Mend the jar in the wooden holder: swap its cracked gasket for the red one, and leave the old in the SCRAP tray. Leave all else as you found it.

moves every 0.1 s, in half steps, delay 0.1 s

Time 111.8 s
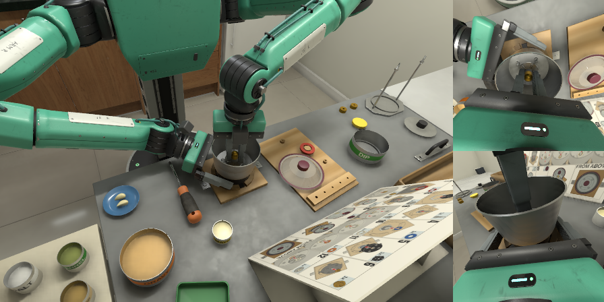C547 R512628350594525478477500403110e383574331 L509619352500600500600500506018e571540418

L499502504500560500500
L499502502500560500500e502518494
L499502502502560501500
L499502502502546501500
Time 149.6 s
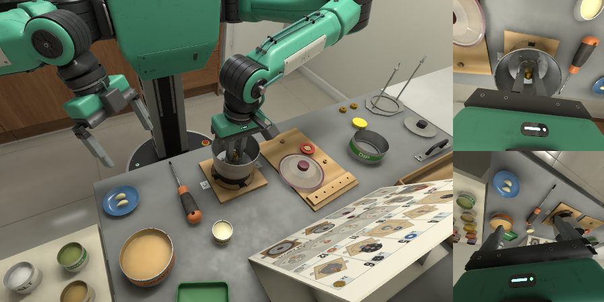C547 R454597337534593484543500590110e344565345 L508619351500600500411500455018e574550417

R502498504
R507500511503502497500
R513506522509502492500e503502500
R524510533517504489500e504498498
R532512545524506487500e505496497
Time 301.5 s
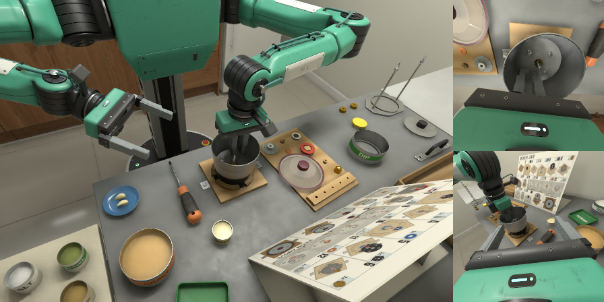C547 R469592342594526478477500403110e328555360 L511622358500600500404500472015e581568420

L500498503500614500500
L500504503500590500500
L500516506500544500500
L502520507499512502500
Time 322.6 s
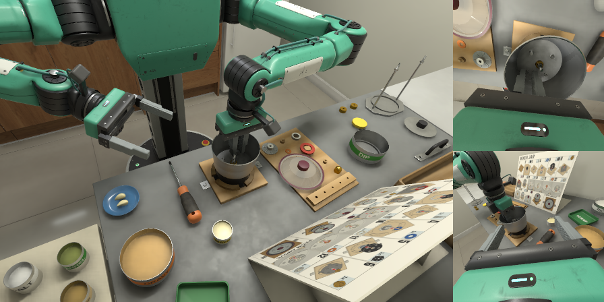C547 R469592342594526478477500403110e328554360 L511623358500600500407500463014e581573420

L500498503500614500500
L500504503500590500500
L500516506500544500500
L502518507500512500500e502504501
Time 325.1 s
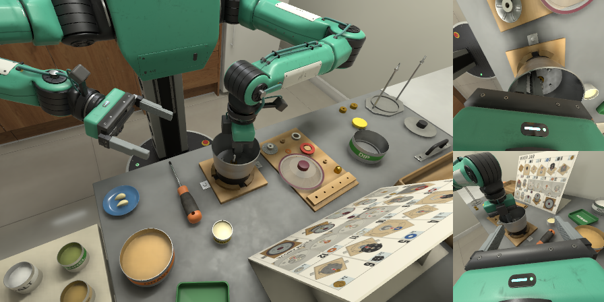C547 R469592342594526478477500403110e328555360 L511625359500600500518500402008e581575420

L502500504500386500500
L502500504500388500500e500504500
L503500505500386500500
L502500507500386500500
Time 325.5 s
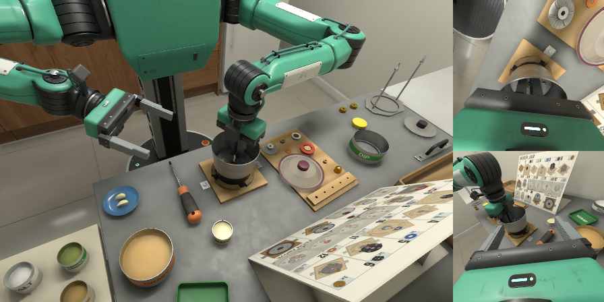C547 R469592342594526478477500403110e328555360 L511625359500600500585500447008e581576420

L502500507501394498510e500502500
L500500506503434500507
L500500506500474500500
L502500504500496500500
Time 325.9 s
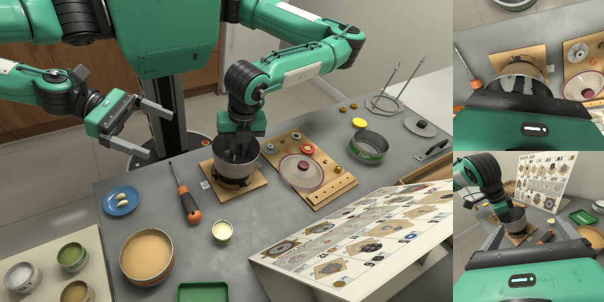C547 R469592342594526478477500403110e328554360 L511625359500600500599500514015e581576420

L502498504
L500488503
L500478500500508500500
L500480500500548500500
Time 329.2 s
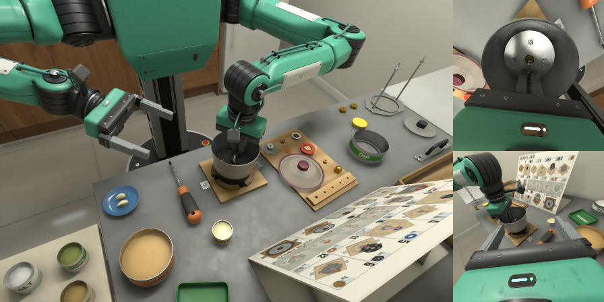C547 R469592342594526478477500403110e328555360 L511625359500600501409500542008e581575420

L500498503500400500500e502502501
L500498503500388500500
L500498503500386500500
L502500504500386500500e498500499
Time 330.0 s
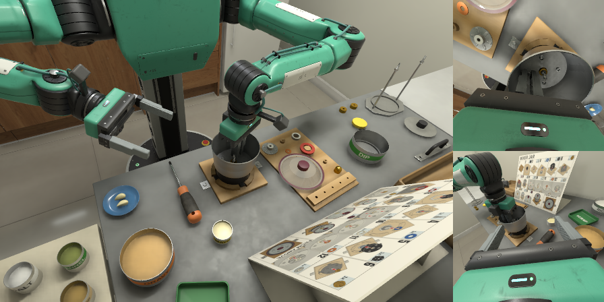C547 R469592342594526478477500403110e328555360 L511625359499600501448501415008e581576420

L502500504498386499500
L503500503498386499500
L503500503500386500500
L502500504500386500500e498502499
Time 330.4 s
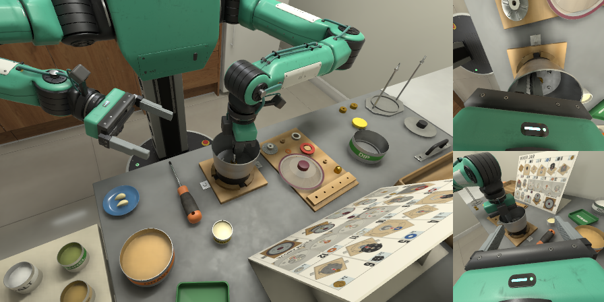C547 R469592342594526478477500403110e328555360 L511625359500600500518500402008e581577420

L502500504500386497500
L502500504501386498500
L502500504500386500500
L502500504500386500500e500502500
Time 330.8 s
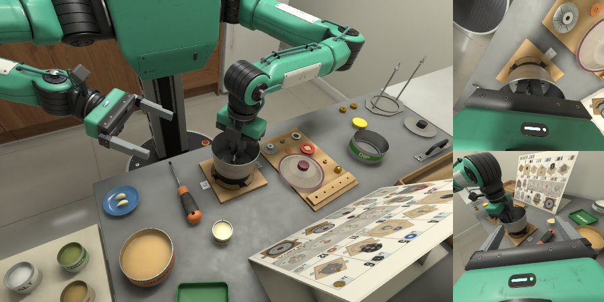C547 R469592342594526478477500403110e328554360 L511625359500600500590500456008e581578420

L502500504500412500510
L502500504500456500507
hold
hold
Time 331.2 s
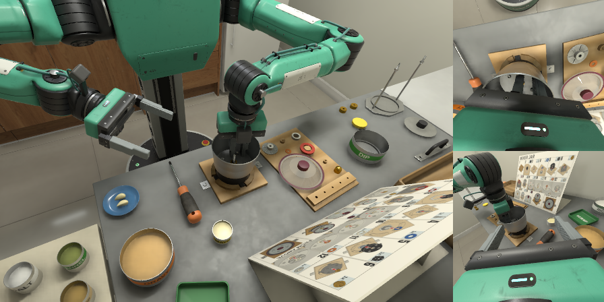C547 R469592342594526478477500403110e328554360 L511625359500600500599500515018e581578420

L500492503
L499482502
L500478500500526500500
L499486502500570500500
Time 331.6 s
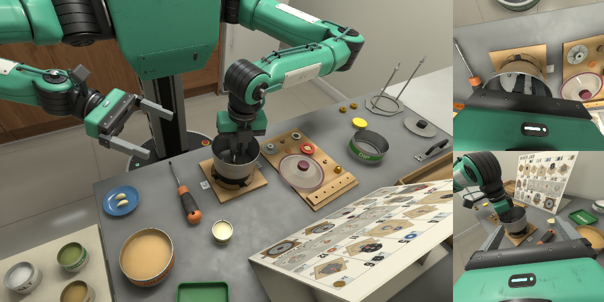C547 R469592342594526478477500403110e328555360 L511625359500600500599500516015e581577420

L500496503500602500500
L500500503500612500500e502498501
L502498501500612500500
L500498503500614500500
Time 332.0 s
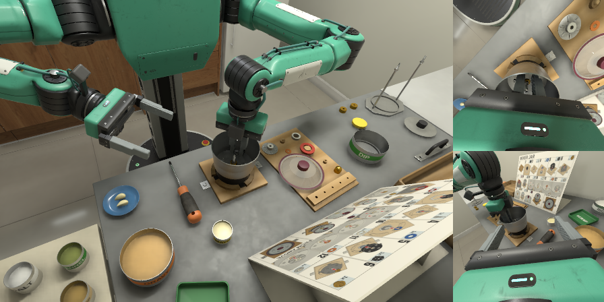C547 R469592342594526478477500403110e328554360 L511623358500600500589500454015e581576420

L500498503500614500500e498498499
L500498503500614500500
L500498503500614500500
L502500504500612500500
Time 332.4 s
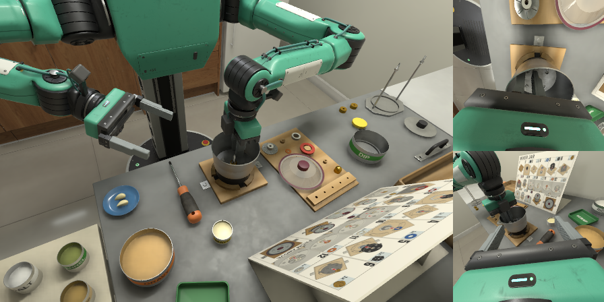C547 R469592342594526478477500403110e328554360 L511622358500600500526500403015e581576420

L502498504500614500500e502498501
L503498503499614502500
L500498503499614502500
L502500504500614500500e500496497
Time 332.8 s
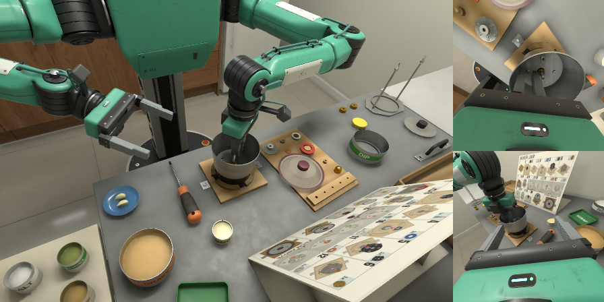C547 R469592342594526478477500403110e328554360 L511622358500600500446500416014e581576420

L502498504500614500500
L503498503500614500500
L503496503500614500500e497496497
L500500503500614500500
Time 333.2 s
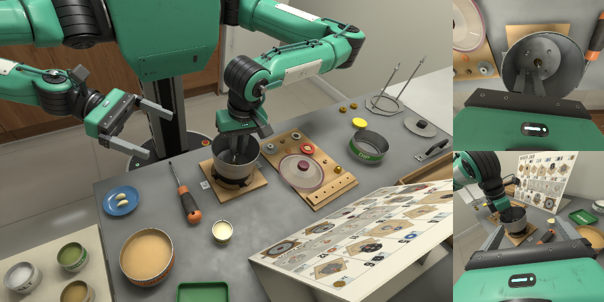C547 R469592342594526478477500403110e328555360 L511623358500600500404500473015e581575420

L500504503500588500500
L500516506500544500500
L502516507499512502500
hold
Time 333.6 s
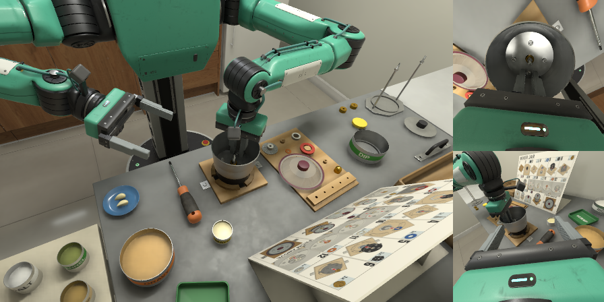C547 R469592342594526478477500403110e328555360 L511624359501600500409500542015e581576420

L503500503
hold
hold
L500498503500500500485
hold
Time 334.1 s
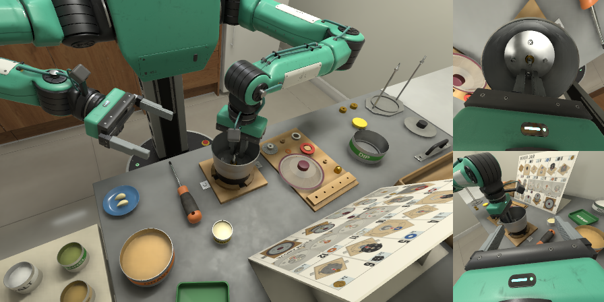C547 R469592342594526478477500403110e328555360 L511625359500600500410500543015e581577420

hold
hold
L500498503500474500500
L500498503500430500500e498496499
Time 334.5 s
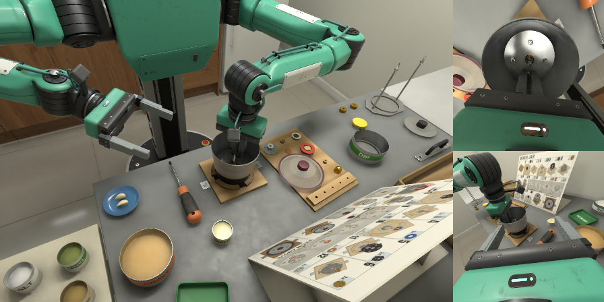C547 R469592342594526478477500403110e328555360 L511625359500600500410500543008e581577420

L500498503500400500500
L500498503500390500500
L500498503500386500500
L502498501500386500500e498502499
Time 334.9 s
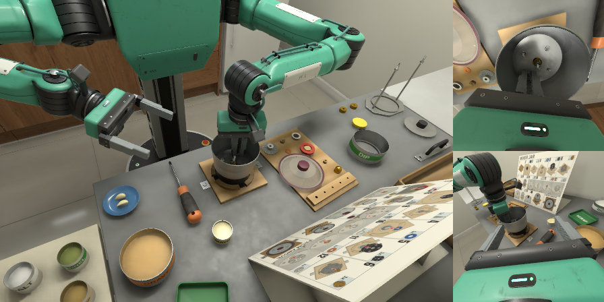C547 R469592342594526478477500403110e328555360 L511625359500600500402500481008e581577420

L503500503498386499500
L504500501498384496500
L503500503500384497500
L502500501498384499500e500502500
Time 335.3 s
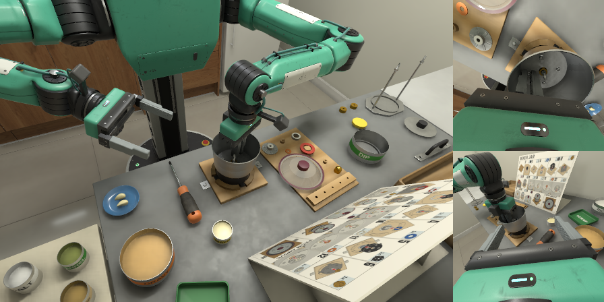C547 R469592342594526478477500403110e328555360 L511625359499600501439500421008e581578420

L500500503498386499500
L502500504498386499500
L502500504498386499500e500502500
L502500504500386500500
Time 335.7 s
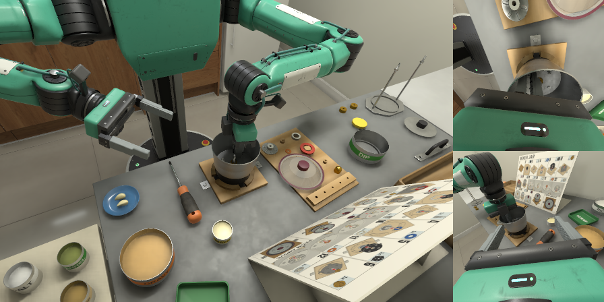C547 R469592342594526478477500403110e328555360 L511625359500600500528500404008e581578420

L502500504500386500500
L502498504500386500500
L502498504500388500500e498502499
L502498504500388500500
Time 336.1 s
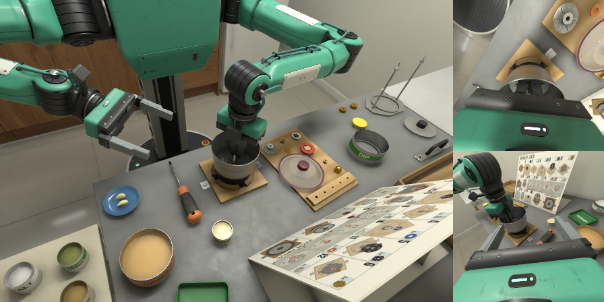C547 R469592342594526478477500403110e328555360 L511625359500600500585500447008e581580420

L502500504500410500510
L502500504500454500507
hold
hold
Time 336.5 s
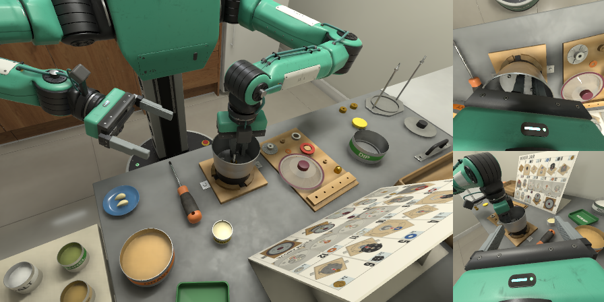C547 R469592342594526478477500403110e328554360 L511625359500600500599500516015e581580420

L500494503
L499482502
L500478500500526500500
L499486502500570500500
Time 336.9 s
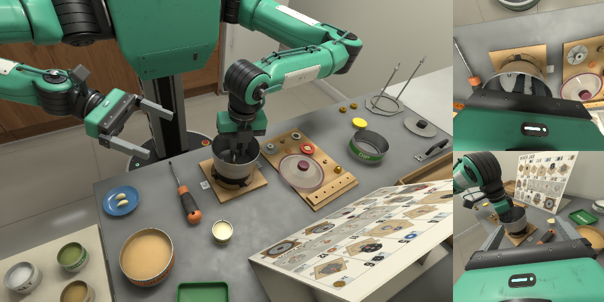C547 R469592342594526478477500403110e328555360 L511624358500600500599500517015e581579420

L499496502500602500500e500494500
L500498503500614500500
L502498501500614500500
L500500503500614500500
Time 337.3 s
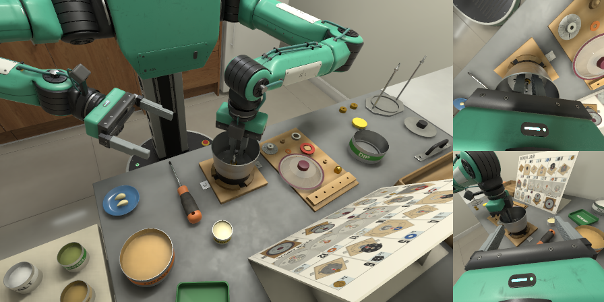C547 R469592342594526478477500403110e328554360 L511622358500600500589500454015e581578420

L500498503500614500500e501494498
L500498503500614500500
L502498504500612500500
L502496504499612502500e498494499
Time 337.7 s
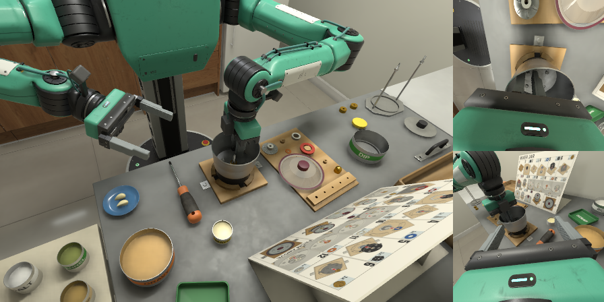C547 R469593342594526478477500403110e328555360 L511623358500600500526500403015e581577420

L502498504500614500500
L503498503500614500500
L503500503500614500500
L502500504500614500500e498496499
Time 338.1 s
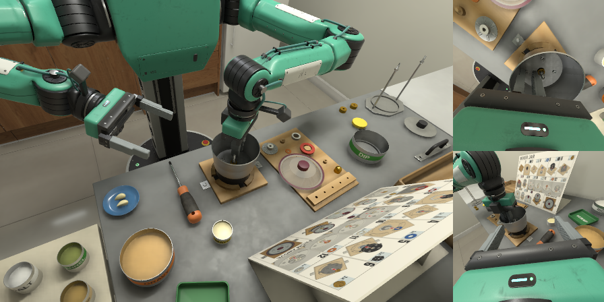C547 R469592342594526478477500403110e328555360 L511622358500600501447500415015e581577420

L500498503500614500500
L500498503499614502500
L503500503499614502500
L503498503500614500500e500496500
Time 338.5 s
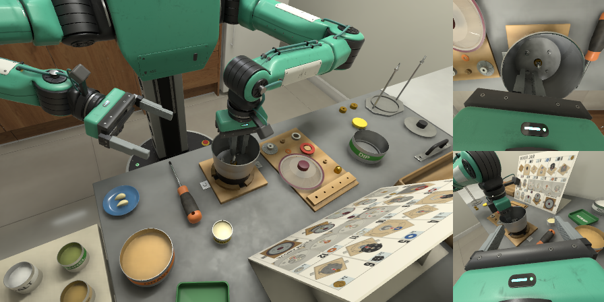C547 R469592342594526478477500403110e328555360 L511623358500600501404501472015e581576420

L500504503500590500500
L500514506500544500500
L502516507500512500500
L502508504
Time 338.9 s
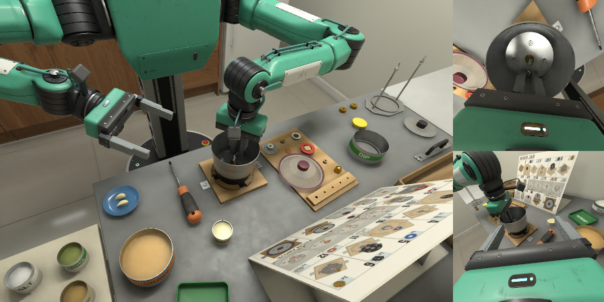C547 R469592342594526478477500403110e328555360 L511624359501600500409500542015e581577420

hold
hold
hold
L500498503500500500485
hold
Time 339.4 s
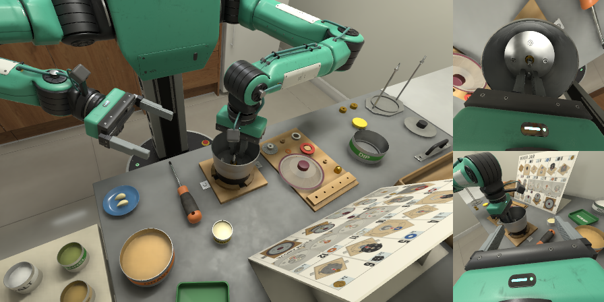C547 R469592342594526478477500403110e328555360 L511625359501600500410500543015e581577420

hold
hold
L500498503499476502500
L500498503499430502500
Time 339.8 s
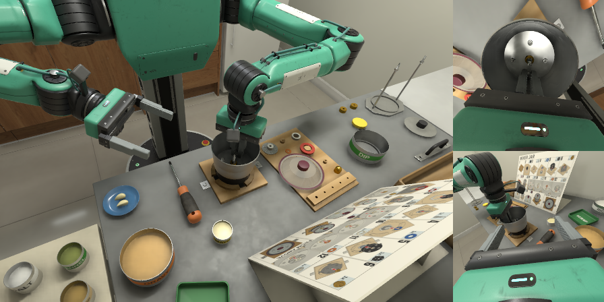C547 R469592342594526478477500403110e328555360 L511625359501600500410500543008e581577420

L502500504500398500500e500502500
L502498504500388500500
L500498503500388500500
L500498503500388500500
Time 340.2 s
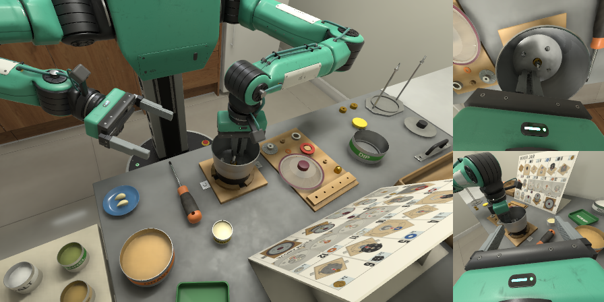C547 R469592342594526478477500403110e328555360 L511625359500600500402500480008e581578420

L502498504501386498500e500504500
L503500503498386499500
L500500503498386499500
L500500503498386499500e500504500
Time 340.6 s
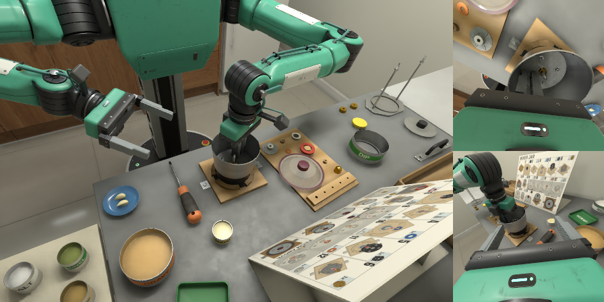C547 R469592342594526478477500403110e328554360 L511625359500600501448500415008e581579420

L502498504500386500500
L502498504500386500500
L500500503500386500500e500504500
L500500503500386500500
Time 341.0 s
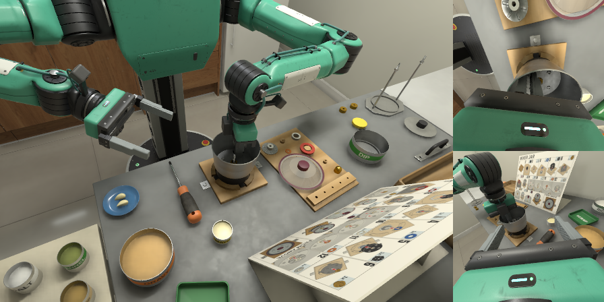C547 R469592342594526478477500403110e328555360 L511625359500600500518500402008e581580420

L500500503498386499500
L502498504498386499500
L502498504500386500500e497502497
L502498504500386500500
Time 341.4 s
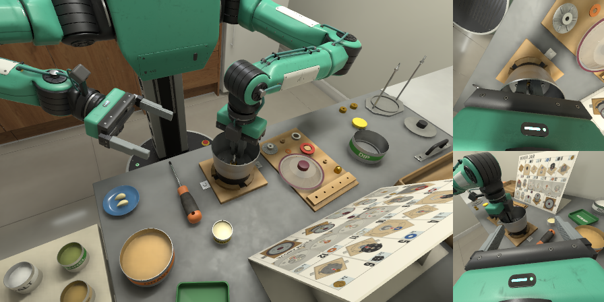C547 R469592342594526478477500403110e328555360 L511625359500600500585500447008e581581420

L502498504500412500500
L500498503500456500500
L500498503500488500500
hold
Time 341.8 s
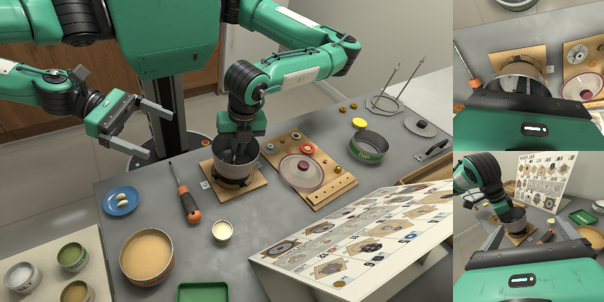C547 R469592342594526478477500403110e328555360 L511625359500600500599500515008e581582420

hold
L502498504500500500510
L502498504500500500507
L503500503
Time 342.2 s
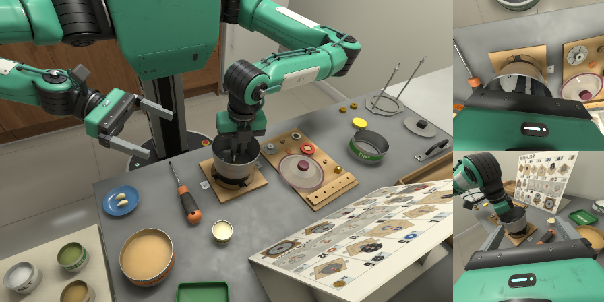C547 R469592342594526478477500403110e328555360 L511625359500600500599500516017e581582420

hold
L500482500
L495452496
L476442488
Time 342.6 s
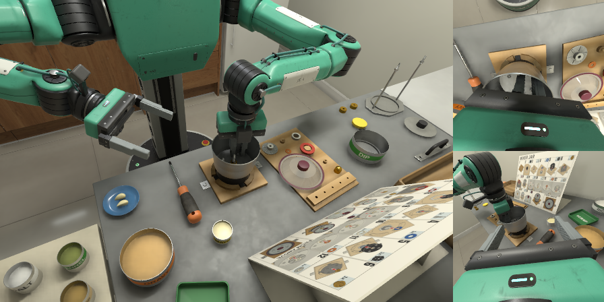C547 R469592342594526478477500403110e328555360 L511624359500600500599500516015e580581420

L450464476
L447488476500524500500
L472498487500566500500e478490479
L496500499499596502500
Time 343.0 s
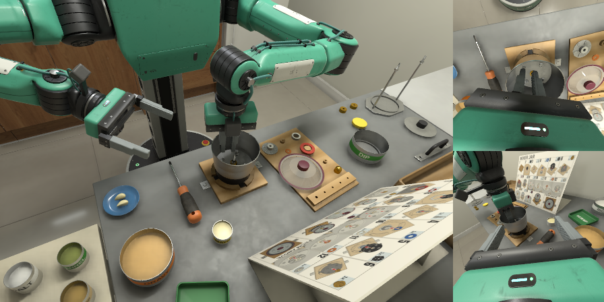C547 R469592342594526478477500403110e328555360 L503617354500600500600500510015e574577413

L503498505499606502500
L502496504500608500500
L499498502500608500500
L499498502500608500500e498494499
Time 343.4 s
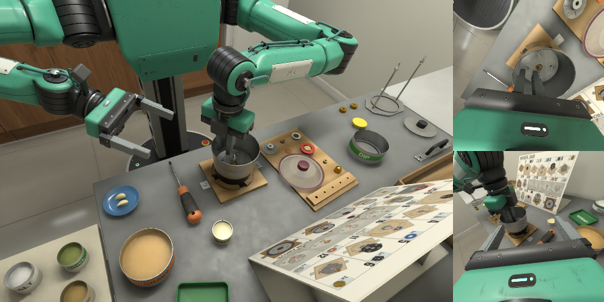C547 R469592342594526478477500403110e328555360 L502617354500600500580500440015e573576413

L500498503500608500500
L502498504500608500500
L500500503500608500500
L502498501499608502500e500496500
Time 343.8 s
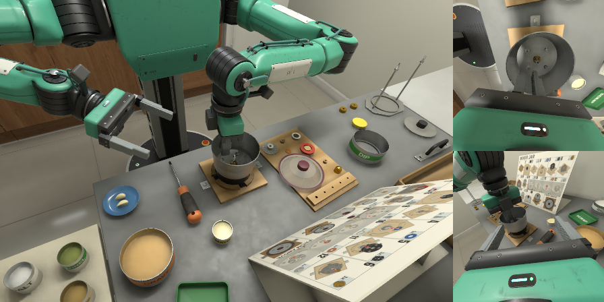C547 R469592342594526478477500403110e328555360 L502617354500600500514500401015e573576413

L502498501500608500500
L500512503500584500500
L496536505500544500500
L496546505
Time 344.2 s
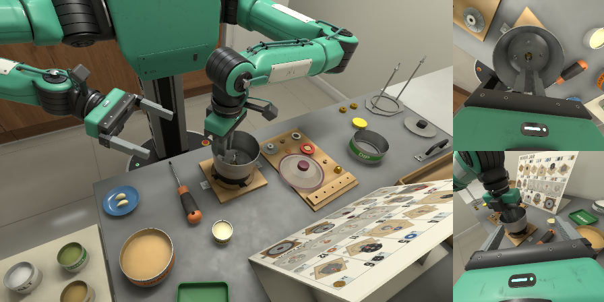C547 R469592342594526478477500403110e328555360 L502617354500600500449501414015e573576413

L499538504
L500524503
hold
hold
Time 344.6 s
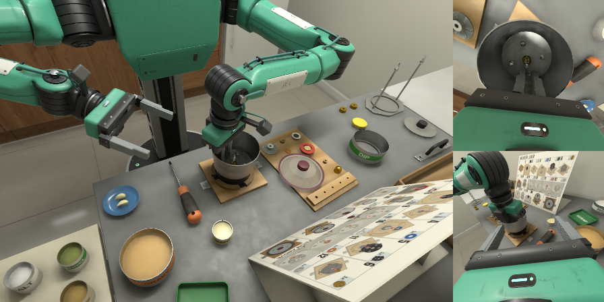C547 R469592342594526478477500403110e328555360 L501626354500600500440500420014e573580413

hold
hold
L499502502
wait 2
L499502502500500500486
hold
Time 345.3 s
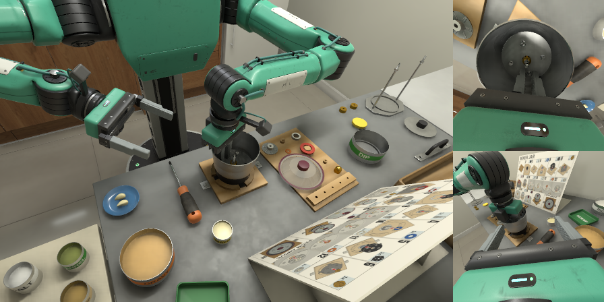C547 R469592342594526478477500403110e328555360 L501625354500600500440500420013e573580413

hold
hold
L500502503500492500500
L500502503500452500500
L500502503500410500500e500502500
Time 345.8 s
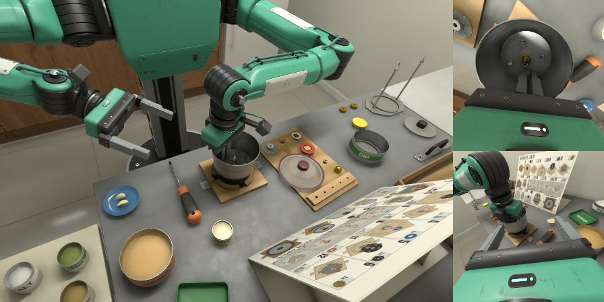C547 R469592342594526478477500403110e328555360 L501626354500600500441500419008e573580413

L500502503500390500500
L500502503500384500500
L500502503500384500500
L500502503500384500500
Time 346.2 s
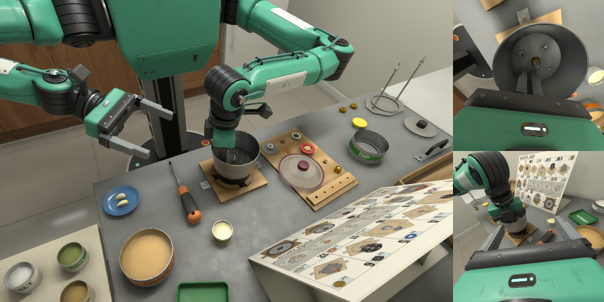C547 R469592342594526478477500403110e328555360 L501625354500600500509500400008e573581413

L502502504500382500500
L502504504501382498500e497508500
L502504504501382498500
L502504504501382498500
